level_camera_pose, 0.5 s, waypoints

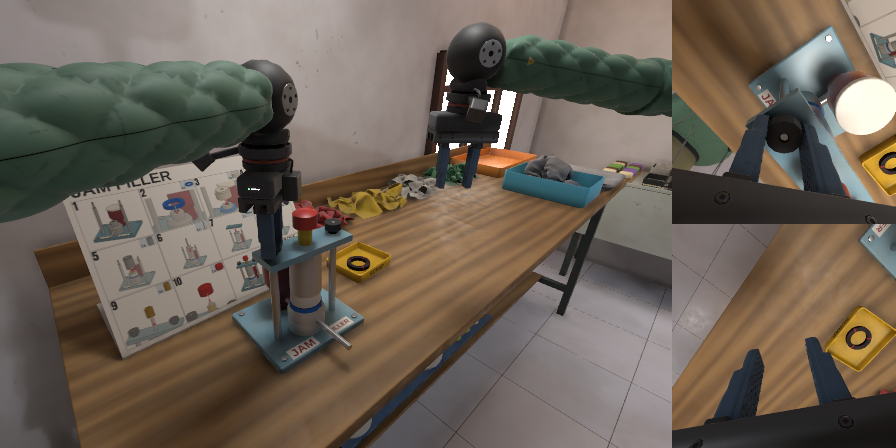R 221 182 593, 0 100 -1, -100 0 -6, 39. L -93 241 447, 0 100 0, 11 0 99, 29. Base. Camera 443, 1 42 91, 100 -2 0
R555545398500600499400500494039 L477560362500600500511500599029 B500500500

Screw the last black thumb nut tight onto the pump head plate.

R555545398500600500400500494039 L477560362500600499554501584000
